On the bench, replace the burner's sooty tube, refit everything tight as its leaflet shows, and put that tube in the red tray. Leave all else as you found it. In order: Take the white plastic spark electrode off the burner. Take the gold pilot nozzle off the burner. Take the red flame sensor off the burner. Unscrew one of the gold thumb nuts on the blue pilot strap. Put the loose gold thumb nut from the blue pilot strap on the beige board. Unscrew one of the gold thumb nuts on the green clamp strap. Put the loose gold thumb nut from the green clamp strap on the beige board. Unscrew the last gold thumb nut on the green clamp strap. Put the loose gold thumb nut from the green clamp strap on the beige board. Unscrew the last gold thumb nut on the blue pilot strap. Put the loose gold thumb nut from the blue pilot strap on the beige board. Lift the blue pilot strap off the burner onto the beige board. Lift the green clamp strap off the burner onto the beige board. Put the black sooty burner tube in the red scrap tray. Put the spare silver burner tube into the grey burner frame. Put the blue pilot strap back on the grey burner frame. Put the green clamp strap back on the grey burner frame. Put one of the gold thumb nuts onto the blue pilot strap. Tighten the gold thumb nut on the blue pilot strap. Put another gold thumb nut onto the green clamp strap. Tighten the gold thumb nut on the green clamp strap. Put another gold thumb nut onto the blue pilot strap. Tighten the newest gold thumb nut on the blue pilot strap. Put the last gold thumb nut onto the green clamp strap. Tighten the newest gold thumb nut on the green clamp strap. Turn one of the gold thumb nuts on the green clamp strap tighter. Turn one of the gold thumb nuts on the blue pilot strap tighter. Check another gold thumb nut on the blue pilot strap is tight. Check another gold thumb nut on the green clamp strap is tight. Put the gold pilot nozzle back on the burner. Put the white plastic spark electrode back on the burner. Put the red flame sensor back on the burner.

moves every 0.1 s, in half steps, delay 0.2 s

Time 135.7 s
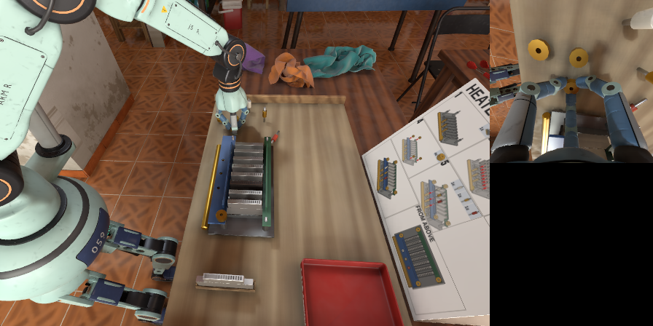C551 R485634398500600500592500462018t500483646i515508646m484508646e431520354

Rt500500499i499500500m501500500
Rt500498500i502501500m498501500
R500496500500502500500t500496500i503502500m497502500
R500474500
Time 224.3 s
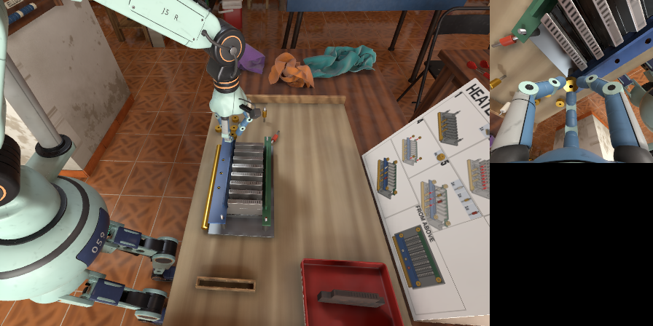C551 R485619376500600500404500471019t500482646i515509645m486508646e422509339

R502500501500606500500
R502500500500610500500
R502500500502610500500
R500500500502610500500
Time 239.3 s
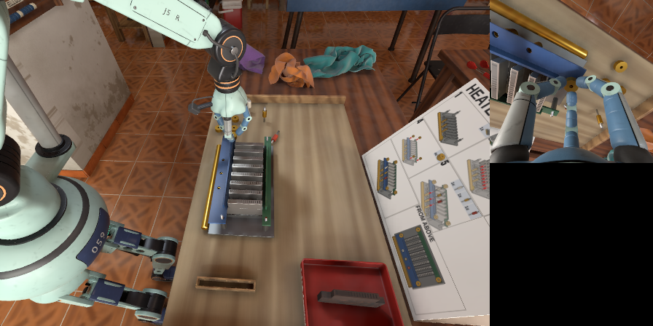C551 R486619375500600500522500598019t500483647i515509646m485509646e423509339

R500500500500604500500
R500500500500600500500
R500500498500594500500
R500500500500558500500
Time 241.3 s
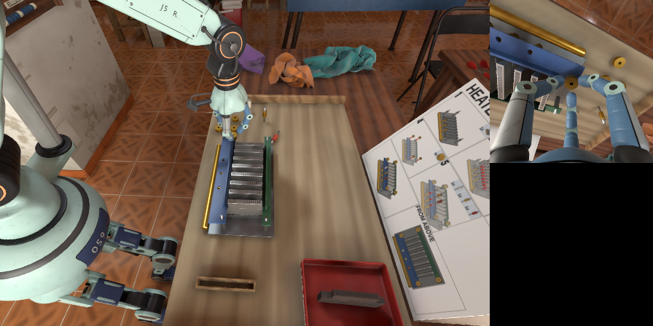C551 R486617375500600500497500600026t500479646i518510646m482511647e422508339

R500500500498392500500
R500500500500392500500
R500500500500390500500
R500504500500390500500
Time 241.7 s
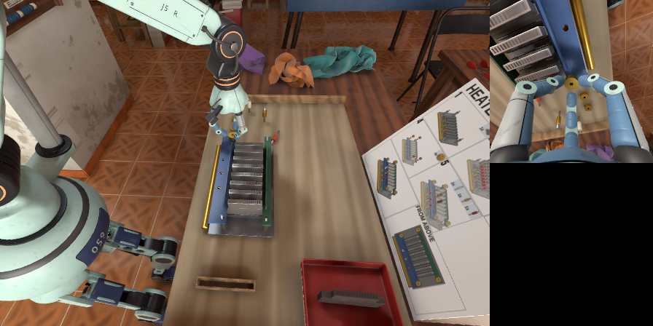C551 R486617375500600500431500573026t500479646i518510647m482511647e422508339

R500508500500398500500
R500510500500438500500
R500508500500478500500
R500506500
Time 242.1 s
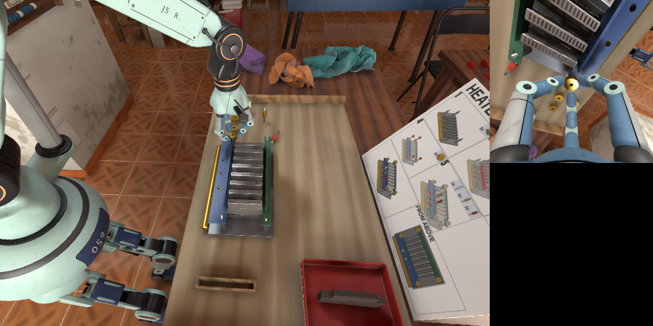C551 R486618375500600500400500505026t500479646i518510647m482511647e422508339

R500502500
hold
hold
R500500500500502500500t500504500i496498500m504497500
R500500500500506500500
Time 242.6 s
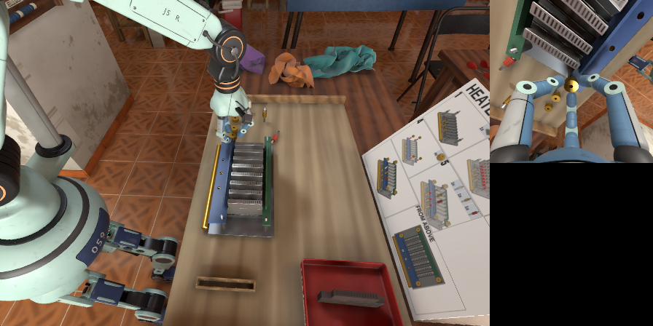C551 R486619375500600500400500501026t500479646i518510647m482511647e423509339

R500502500500508500500t500504500i496498500m504497500
R500502500500510500500t500499500i496497500m500500499
R500502500500522500500t500503499i496498498m504497498
R500502500500538500500t500507497i492496496m509495496
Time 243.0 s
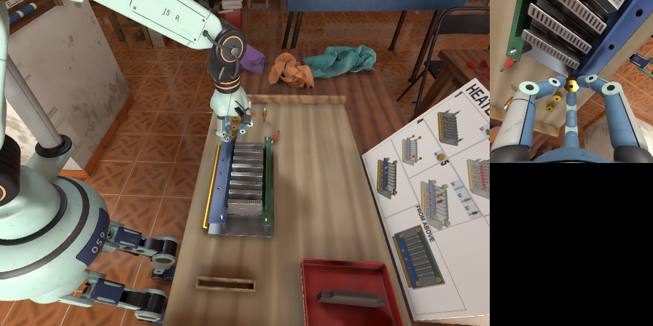C551 R486619375500600500400500505021t500481647i516509647m484509647e423509339

R500502500500564500500m509494496
R500500500500588500500
R500500500500600500500i492497496
R500500500500602500500t500507496i490497495m509493495
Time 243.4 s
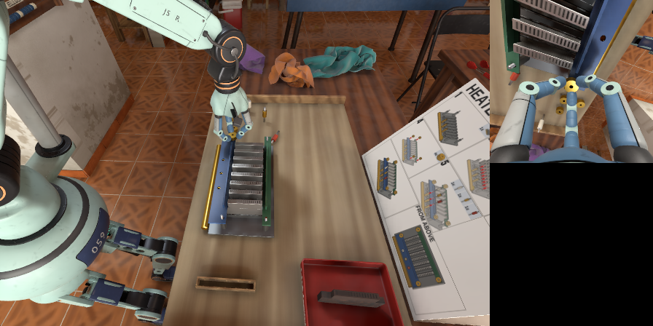C551 R486619375500600500410500543019t500482646i515507646m485510647e423509339

R500500500500602500500t500508497i489496495m510492495
R500500500500600500500t500509496m511492494
R500500500500602500500t500508497
R500500500500602500500m510491494
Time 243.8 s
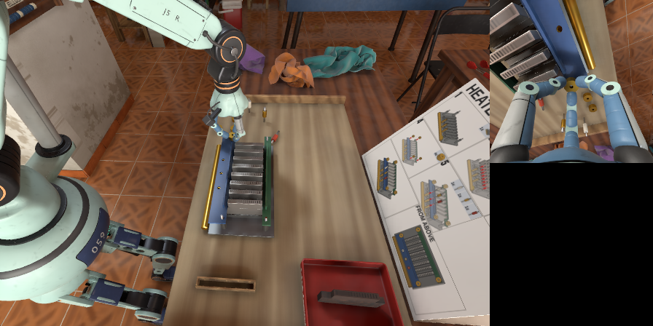C551 R485619375500600500456500590019t500482646i515508646m485510647e423509339

R500502500502602500500
R500502500502602500500
R500500500500602500500i488497495
R502500500500602500500
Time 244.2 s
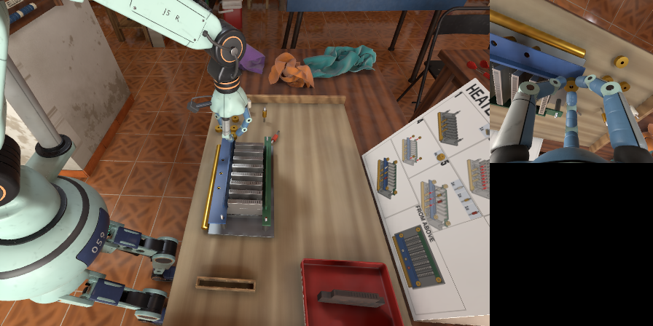C551 R485619375500600500540500592018t500483646i515507646m485509646e423509339

R502502500500600500500
R500500500500596500500
R500500500500560500500
hold
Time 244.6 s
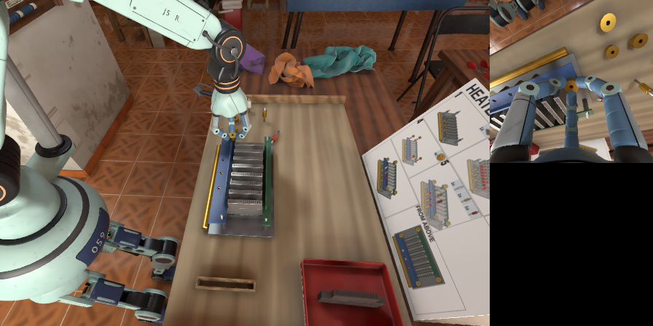C551 R485619375500600500589500547018t500482646i515508646m485509646e423509339

Rt500507497i490498496m508492496
Rt500506498i492499497m507493497
Rt500504498i494499497m505495497
R501494498t500501499i498499499m502498499
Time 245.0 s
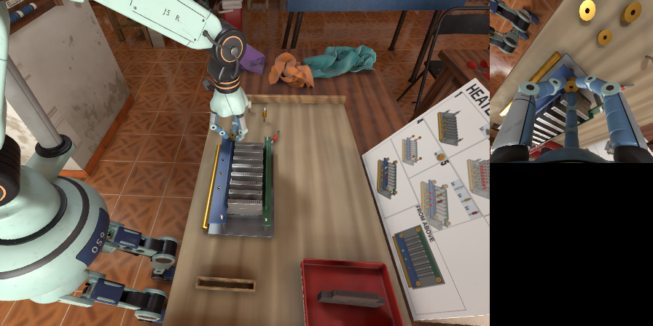C551 R485619376500600500598500522019t500482646i515508646m485509647e423509339

R501490498500492500500t500499500i501500500m500501500
R500488500500452500500t500497500i503501500m497502500
R500492500500408500500
R500496500500388500500i503502500
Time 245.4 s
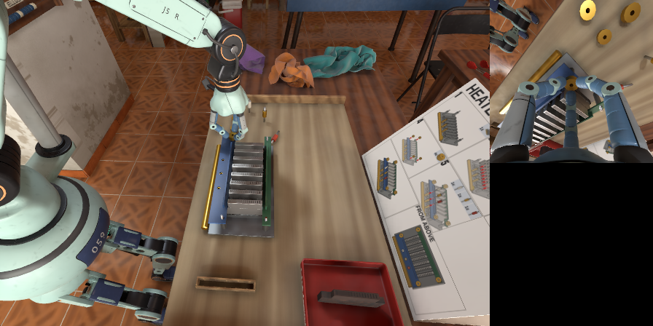C551 R486618375500600500597500524018t500483646i515508646m485508646e422508339

R500500500500384500500
R500500500498386500500
R500500500498384500500
R498500500500384500500
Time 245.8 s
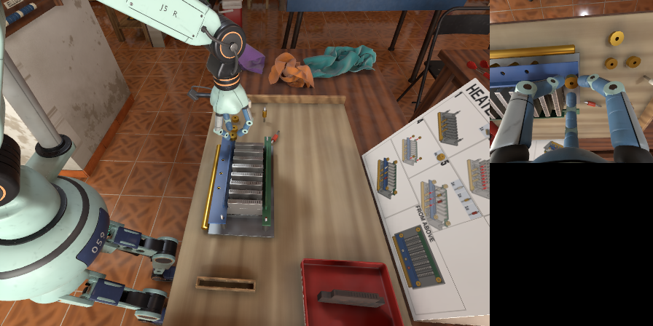C551 R486617375500600500542500591026t500479646i518510646m482510647e422508339

R500500500500384500500
R500504500500384500500t500499500
R500508500498392500500
R500510500498434500500
